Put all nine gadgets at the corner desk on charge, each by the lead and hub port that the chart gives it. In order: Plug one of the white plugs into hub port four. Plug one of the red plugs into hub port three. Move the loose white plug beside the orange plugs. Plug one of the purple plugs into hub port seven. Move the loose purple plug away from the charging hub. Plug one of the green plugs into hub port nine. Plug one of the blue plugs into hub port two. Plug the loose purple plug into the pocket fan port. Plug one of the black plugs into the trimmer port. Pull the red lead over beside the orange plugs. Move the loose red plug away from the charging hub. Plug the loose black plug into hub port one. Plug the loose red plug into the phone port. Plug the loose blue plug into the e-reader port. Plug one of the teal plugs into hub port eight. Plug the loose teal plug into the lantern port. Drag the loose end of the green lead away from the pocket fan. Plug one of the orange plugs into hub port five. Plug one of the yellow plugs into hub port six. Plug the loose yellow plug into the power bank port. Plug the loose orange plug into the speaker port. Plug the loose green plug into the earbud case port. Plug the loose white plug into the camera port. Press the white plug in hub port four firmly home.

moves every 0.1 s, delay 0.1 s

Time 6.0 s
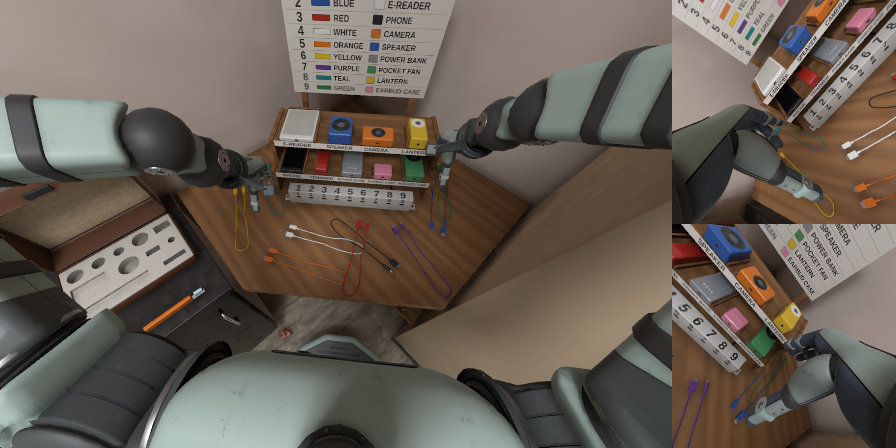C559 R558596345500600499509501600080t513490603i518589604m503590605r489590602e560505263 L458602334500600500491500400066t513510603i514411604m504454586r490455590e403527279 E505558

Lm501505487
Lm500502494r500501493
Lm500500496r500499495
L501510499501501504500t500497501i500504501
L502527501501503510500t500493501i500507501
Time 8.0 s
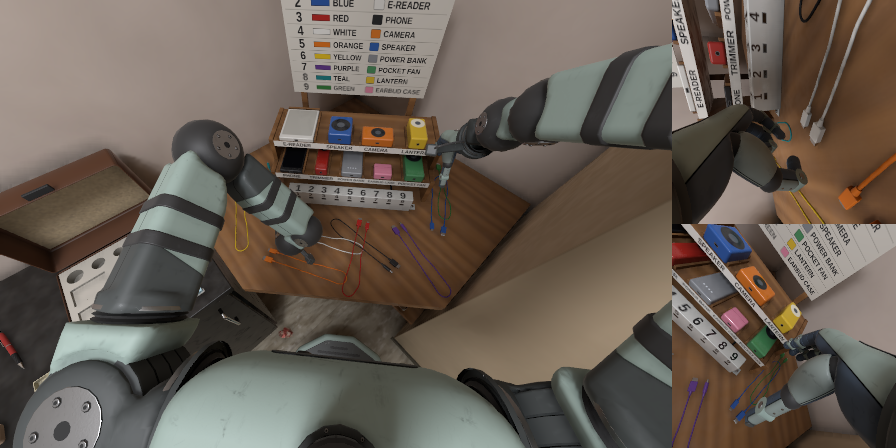C559 R557596345499600499509501600080t513490603i518589604m503590605r489590602e560505263 L459658341445582516472500404016t514481590i514443591m505463563r491466556e455559313 E505558

Lt500496499i500503499
Lt500501501i499496502m500500501r500500501
L500499498
hold
L500499499
L501501499
L506511499
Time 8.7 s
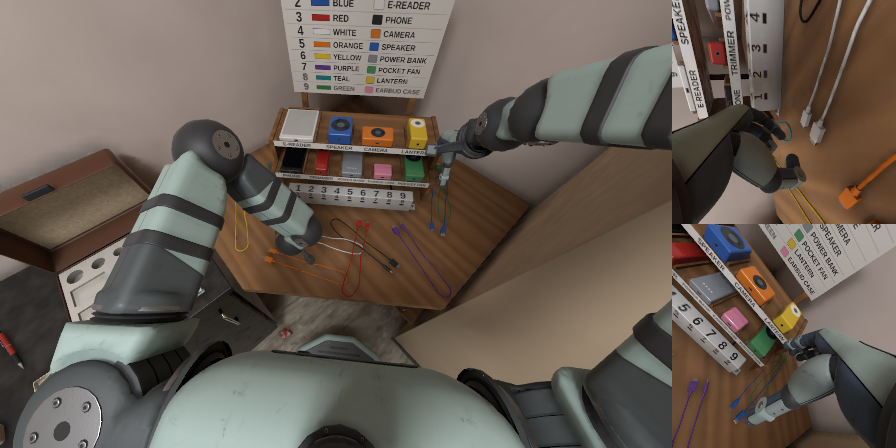C559 R557596345499600499509501600080t513490603i518589604m503590605r489590602e560505263 L459658341445582516472500404014t514479590i514442592m505463562r491466555e455558313 E505558

L510520498
L508521498
L503516499e502516501
L500510498e497512501
L498506497e497507500
